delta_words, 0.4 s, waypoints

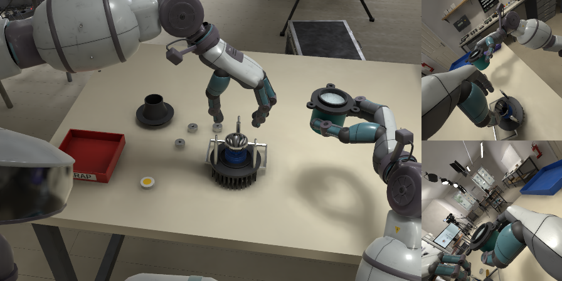R 242 561 708, -76 21 62, 63 0 77, 58, tips 25 18 153, 29 96 154, 5 96 154. L 57 584 736, 0 100 0, -100 0 7, 59, tips 21 -18 153, 30 -97 155, 6 -98 154. Base. Camera 746, 0 66 75, 100 0 0

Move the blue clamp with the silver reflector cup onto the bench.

R right 0 ccw 1 close 15t504542489i500473494m501486496 L down 14 away 2 cw 1 open 1t500502500i500499500m500500500 B500500500
